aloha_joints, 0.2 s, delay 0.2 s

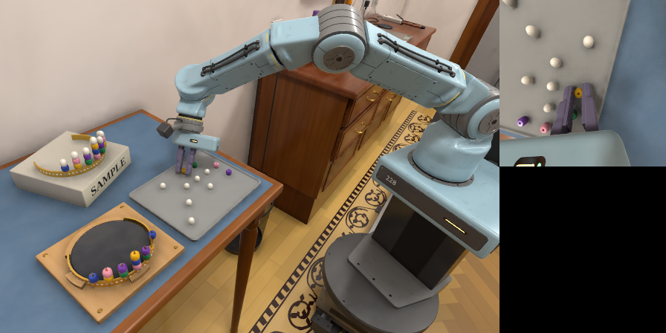R joints 23 66 -26 65 -95 -76 -93, 670 -308 802, 37 37 -85, 70 -72 0, 12. Torso joints 477. Camera 905 257 1289, -49 -62 -61, -83 55 10
[0.400, 1.150, -0.455, 1.131, -1.650, -1.319, -1.624, 0.17, 0.477]

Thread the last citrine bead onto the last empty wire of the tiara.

[0.380, 1.128, -0.458, 1.123, -1.660, -1.330, -1.580, 0.11, 0.477]
